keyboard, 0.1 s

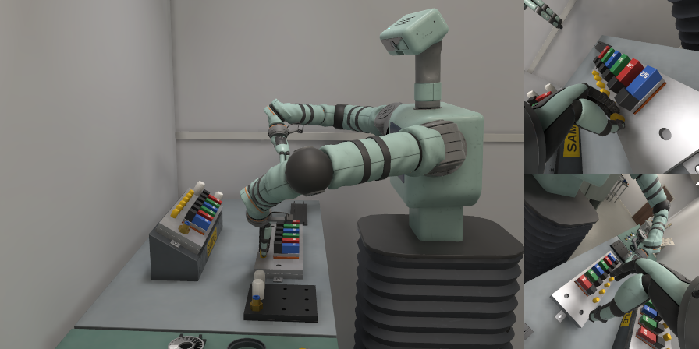R 67 351 1550, 1 100 0, 5 0 -100, 70, tips 13 0 105, 18 82 106, 3 84 105. L 4 504 1287, -3 100 2, -7 2 -100, 13, tips 13 -26 105, 19 -51 105, 3 -53 106. Base. Camera 549, 0 22 97, 100 0 0

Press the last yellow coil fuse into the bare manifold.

R> a4 f6 s22 e3 x1 thumb 0 -3 -1 index 0 1 -1 middle 0 -1 0 L> r6 s2 z10 thumb 0 2 -1 index 0 -3 0 middle 0 -3 0
